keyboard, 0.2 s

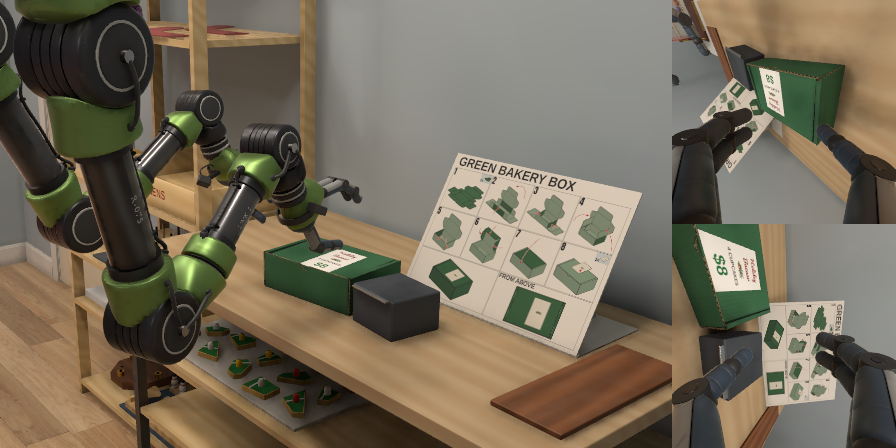R 18 416 1443, 61 41 67, 28 -91 31, 69, tips 0 -44 145, 12 43 147, -12 42 146. L -136 449 1660, 71 63 -32, -35 70 62, 70, tips 0 45 145, 12 -42 146, -12 -43 147. Base. Camera 614, 0 28 96, 100 -1 0

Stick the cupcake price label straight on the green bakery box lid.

R> d1 L> d39 f8 s37 k2 e1 j2
